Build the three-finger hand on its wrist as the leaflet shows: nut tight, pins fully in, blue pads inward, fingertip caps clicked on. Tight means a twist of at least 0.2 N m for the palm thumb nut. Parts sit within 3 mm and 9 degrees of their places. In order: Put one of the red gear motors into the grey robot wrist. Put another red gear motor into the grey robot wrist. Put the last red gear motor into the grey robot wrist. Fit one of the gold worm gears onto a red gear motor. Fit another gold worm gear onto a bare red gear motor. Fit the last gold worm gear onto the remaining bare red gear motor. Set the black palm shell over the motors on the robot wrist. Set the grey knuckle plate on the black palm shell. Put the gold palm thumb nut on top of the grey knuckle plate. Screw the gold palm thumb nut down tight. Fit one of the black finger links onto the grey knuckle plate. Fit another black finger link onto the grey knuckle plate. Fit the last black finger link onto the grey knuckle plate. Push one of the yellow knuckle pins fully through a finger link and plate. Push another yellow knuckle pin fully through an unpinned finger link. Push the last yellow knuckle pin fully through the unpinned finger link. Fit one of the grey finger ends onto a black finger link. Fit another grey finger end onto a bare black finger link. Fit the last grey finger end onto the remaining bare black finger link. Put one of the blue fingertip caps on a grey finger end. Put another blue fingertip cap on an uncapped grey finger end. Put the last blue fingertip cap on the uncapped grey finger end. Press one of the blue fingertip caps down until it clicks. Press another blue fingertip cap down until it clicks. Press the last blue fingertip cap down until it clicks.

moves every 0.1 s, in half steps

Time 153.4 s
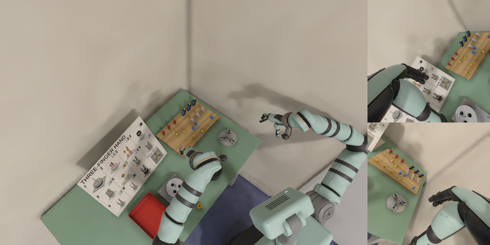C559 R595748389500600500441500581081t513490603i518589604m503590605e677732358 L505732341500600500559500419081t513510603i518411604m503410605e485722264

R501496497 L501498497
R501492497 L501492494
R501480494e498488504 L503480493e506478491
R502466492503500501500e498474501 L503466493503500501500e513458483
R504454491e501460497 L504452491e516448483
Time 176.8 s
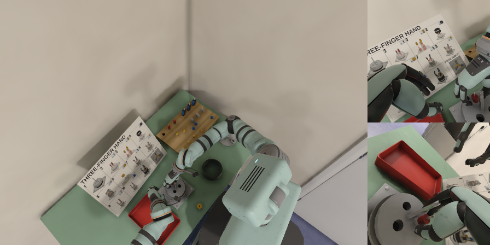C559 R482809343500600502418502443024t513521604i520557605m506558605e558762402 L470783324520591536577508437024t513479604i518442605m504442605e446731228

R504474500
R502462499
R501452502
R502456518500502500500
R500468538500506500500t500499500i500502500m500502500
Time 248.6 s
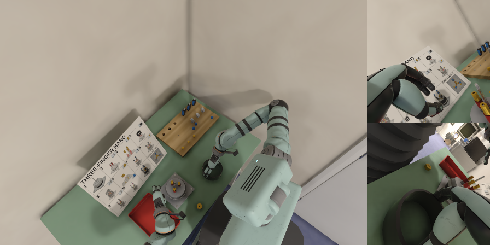C559 R535819367500600500436500423081t514479598i518596599m503595603e608742411 L471786326500583555548548427024t513479604i518442605m504442605e450743220

R501500497500502500500t499513505i499485505
Rt498512504
hold
Rt498511504m501485503
R502496499
R502492499t497510504i500484505
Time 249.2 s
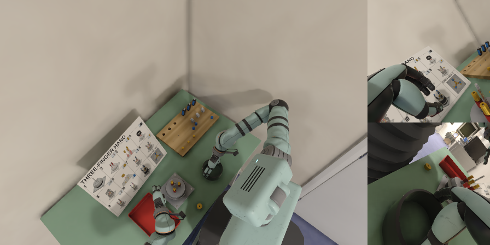C559 R535819367500600500435500424081t514479598i518596600m503594603e608742411 L471786326500583555548548427024t513479604i518442605m504442605e450743220

R502488499
R499482498
R493470497500504500500t498510503
R486460497500510500500
R476456496500520500500
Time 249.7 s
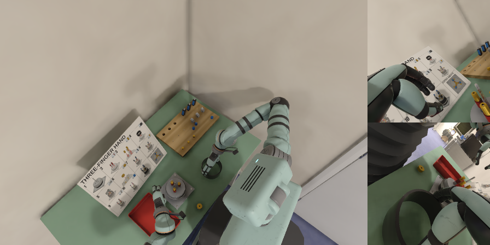C559 R532812367500600500431500428081t513479598i518596600m504594603e608739411 L471786326500583555548549427024t513479604i518442605m504442605e450743220

R466454495500530500500
R460456497501534502500t497508503i499484505m501484502
R455460495501536502500
R455462492500538500500
R455464492498538501500
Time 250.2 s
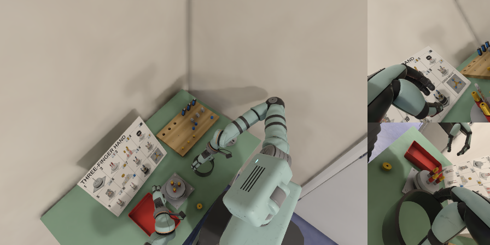C559 R520801366500600500411500455081t513479598i518595600m504594604e603740412 L471786326500583555548548427024t513479604i518442605m504442605e450743220

R457466491498538501500
R457468491501538502500
R458470489501538502500
R458470486500536500500
R458470486500536500500
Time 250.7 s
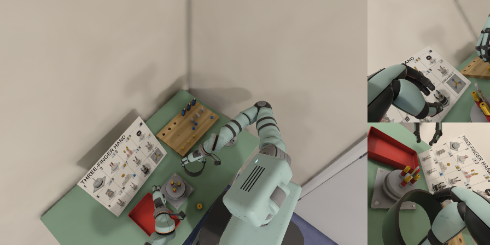C559 R508793364500600500401500489081t513479598i518595600m504594604e591748413 L471786326500583555548548427024t513479604i518442605m504442605e450743220

R459470483500538500500
R460470480500538500500t499508503i498483505m500483503
R461472479501538502500
R463470474501538502500
R465470470500536500500
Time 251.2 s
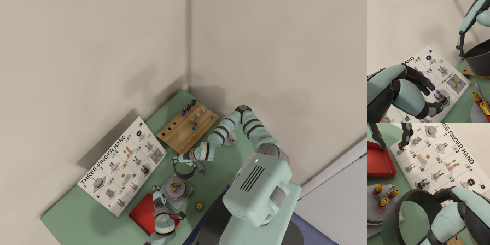C559 R497786358500600500403500526081t514479598i517595600m503593604e569752410 L471786326500583555548548427024t513479604i518442605m504442605e450743220

R464472466502536499500
R466474460502538499500
R469476451500538500500
R475484445500536500500t496509503
R481510446501532502500
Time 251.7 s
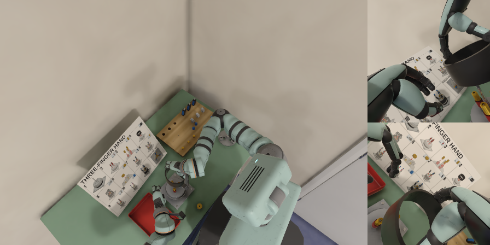C559 R488782346501600501418500557081t515479598i517595600m503593604e542746400 L471786326500583555548548427024t513479604i518442605m504442605e450743220

R488536451501526502500
R495560470498514501500t495509503i500482505e479542466
R501572490e514570482
R506564501e524562490
R505548504
